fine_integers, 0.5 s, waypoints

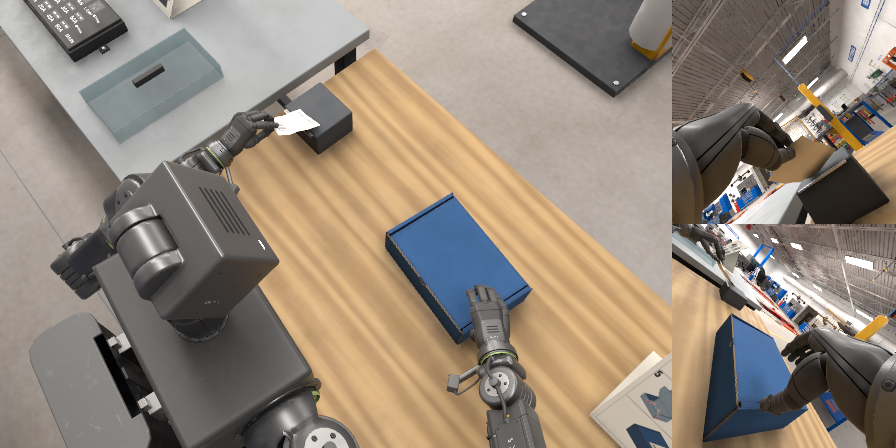R 452 -114 940, 24 40 -88, 45 76 47, 62, tips 13 2 104, 17 76 105, 3 77 105, -10 77 102, -23 78 91. L 357 458 937, 87 11 -48, -48 -6 -88, 0, tips 13 -35 103, 18 -43 106, 4 -42 104, -11 -39 102, -23 -39 92. Base. Camera 89 -294 2034, 21 39 -90, 84 -54 -4
45215,-11430,93983,7747,28240,7051,6171,1283,195,10448,1717,7596,10531,324,7657,10541,-1026,7655,10244,-2305,7762,9077,35730,45764,93737,-16500,14475,-8563,0,1346,-3494,10333,1785,-4340,10566,388,-4209,10400,-1052,-3894,10233,-2288,-3937,9218,0,0,0

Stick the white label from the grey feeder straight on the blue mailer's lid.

45205,-11427,93990,7880,28256,6895,6089,1302,291,10507,1772,7602,10473,328,7676,10542,-1022,7672,10243,-2308,7841,9082,35055,45627,101248,-16440,14448,-8609,14,1449,-4896,9703,1649,-3230,10116,363,-3919,10266,-1020,-3774,10181,-2292,-3931,9217,28,-40,-5
